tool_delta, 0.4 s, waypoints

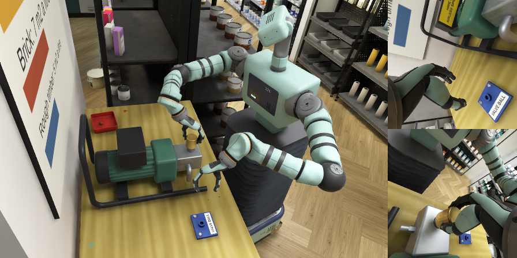R 46 768 873, -4 100 -1, 98 3 -21, 36, tips 14 19 104, 20 66 105, 5 68 105. L 104 790 642, -5 93 -38, 99 8 8, 49, tips 12 -8 104, 20 -70 105, 5 -70 105. Base. Camera 963, 5 63 77, 100 -7 0

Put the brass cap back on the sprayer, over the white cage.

R501500510500500500485t501519495i499489499m500491498 L500500500t500499500i500500500m500500500 B500500500
